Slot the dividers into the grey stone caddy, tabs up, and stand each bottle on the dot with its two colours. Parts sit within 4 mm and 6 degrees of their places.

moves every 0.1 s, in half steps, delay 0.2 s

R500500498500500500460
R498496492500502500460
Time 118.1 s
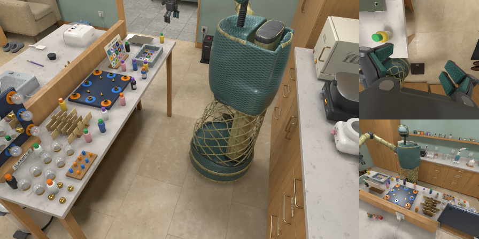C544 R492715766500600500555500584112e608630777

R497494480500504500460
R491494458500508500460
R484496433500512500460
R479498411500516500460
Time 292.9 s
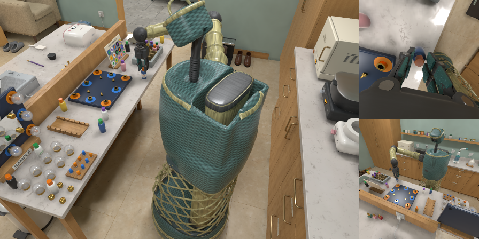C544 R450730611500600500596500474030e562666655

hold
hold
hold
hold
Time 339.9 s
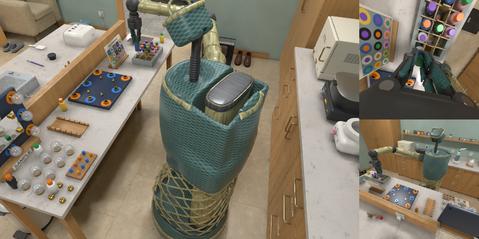C544 R434705659500600500596500473017e553665655

R500540500
R499542498e505522503
R500540497e505522503
R500540497e502520503
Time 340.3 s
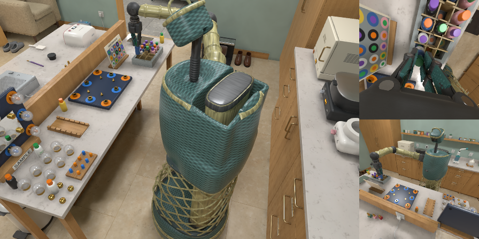C544 R434714659499600501596501473017e555669655

R499542498
R499540498
R500534500
R502524499
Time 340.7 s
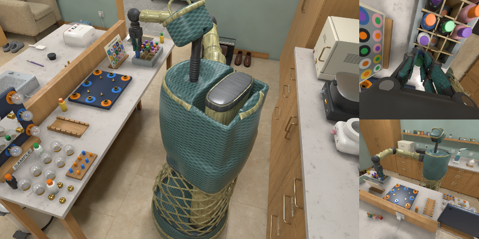C544 R434723659499600501596501473017e555673656

R502514499
R499506498
R499502498
hold
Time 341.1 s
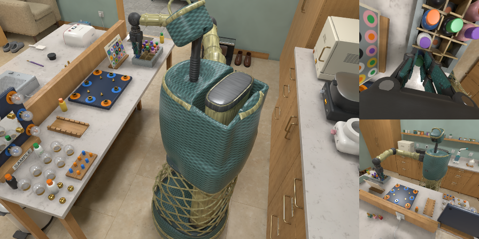C544 R434727659499600501596501473017e555674656

hold
R499502498500500500512
hold
hold
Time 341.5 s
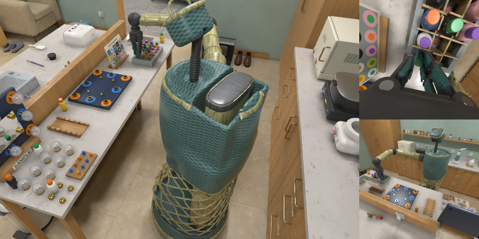C544 R434727659499600501596501473019e555674656

hold
R502486499
R500466500
R495450494
